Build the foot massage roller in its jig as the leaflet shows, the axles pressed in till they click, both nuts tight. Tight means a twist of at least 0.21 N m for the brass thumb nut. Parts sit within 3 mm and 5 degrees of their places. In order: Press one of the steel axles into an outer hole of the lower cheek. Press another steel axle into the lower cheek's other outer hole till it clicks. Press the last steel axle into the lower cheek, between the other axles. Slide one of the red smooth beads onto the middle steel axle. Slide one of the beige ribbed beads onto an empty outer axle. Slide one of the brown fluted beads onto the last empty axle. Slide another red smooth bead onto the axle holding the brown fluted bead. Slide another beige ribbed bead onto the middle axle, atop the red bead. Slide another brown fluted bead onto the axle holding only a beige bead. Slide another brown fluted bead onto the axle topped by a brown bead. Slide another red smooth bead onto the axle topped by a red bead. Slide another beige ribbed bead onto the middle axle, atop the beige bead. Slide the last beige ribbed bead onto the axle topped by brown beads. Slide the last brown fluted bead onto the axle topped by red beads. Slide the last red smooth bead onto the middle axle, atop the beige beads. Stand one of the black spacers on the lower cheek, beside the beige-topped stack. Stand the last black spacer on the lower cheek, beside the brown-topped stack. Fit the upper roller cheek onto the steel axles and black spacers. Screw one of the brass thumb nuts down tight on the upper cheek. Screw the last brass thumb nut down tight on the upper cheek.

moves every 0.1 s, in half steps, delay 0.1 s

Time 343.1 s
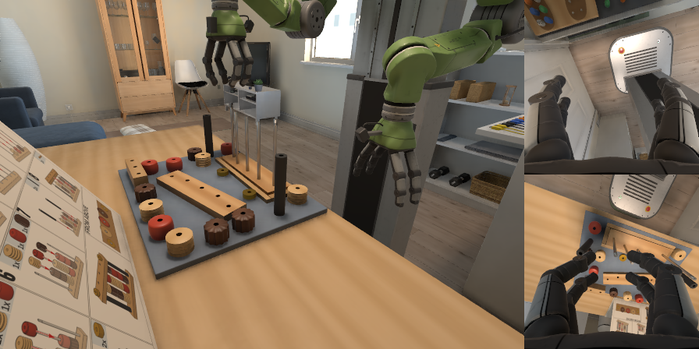C526 R476522434500600499579499439044t519470647i518530647m482530646r482470646e530487482 L568574389500600500470500595126t518574647i518426647m482426647r482574647e632491426

R479492560e516496508
R487510538
R492532520
R496564510502498500500
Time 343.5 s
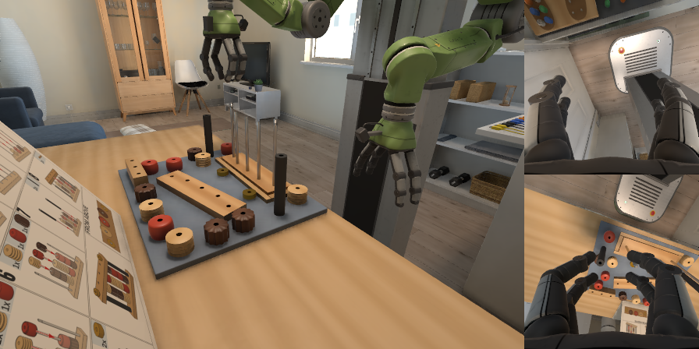C526 R473523443500600499579500439044t519470647i518530647m482530646r482470646e533487483 L568574389500600500470500595126t518574647i518426647m482426647r482574647e632490426

R498590506e512554506 Le498500500
R498604502e514556508 Le500498500
R500606500
R500596500
